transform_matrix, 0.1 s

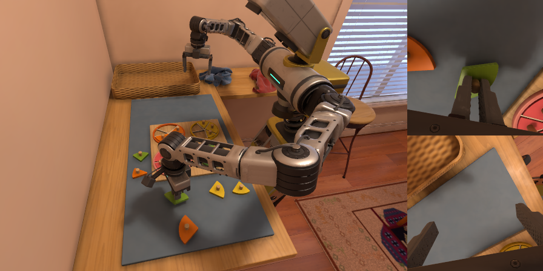R 318 -359 1026, 0 0 -100, -93 37 0, 110. L 502 231 895, 0 0 -100, 27 -96 0, 11. Base. Camera 531 640 1497, -19 -73 -66, -97 22 4
right matrix: -0.372 -0.928 0.002 0.318 -0.928 0.372 -0.001 -0.359 0.000 -0.002 -1.000 1.026; gripper: 0.110
left matrix: 0.962 0.274 0.003 0.502 0.274 -0.962 0.001 0.231 0.003 0.000 -1.000 0.895; gripper: 0.011
base: 0.000 0.000 0.000

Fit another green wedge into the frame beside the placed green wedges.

left matrix: 0.928 0.373 0.003 0.492 0.373 -0.928 0.001 0.218 0.003 0.000 -1.000 0.921; gripper: 0.000
